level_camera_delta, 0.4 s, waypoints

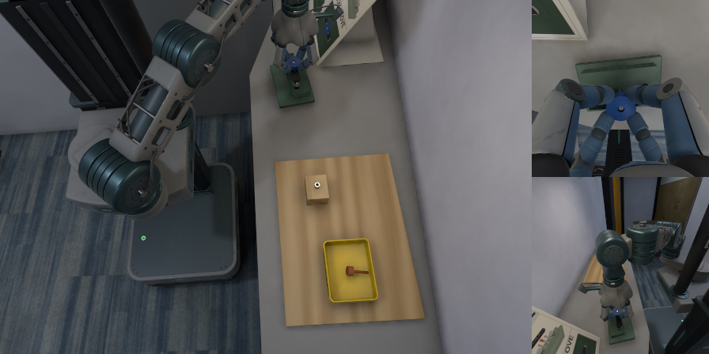R 30 713 652, 0 100 -1, -65 -1 -76, 30, tips 0 -24 157, 25 0 157, 0 25 157, -24 0 157. Base. Camera 810, -6 91 41, 100 6 0

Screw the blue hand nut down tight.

R500499499501501500509t500495500i505500500m500506500r495500500 B500500500
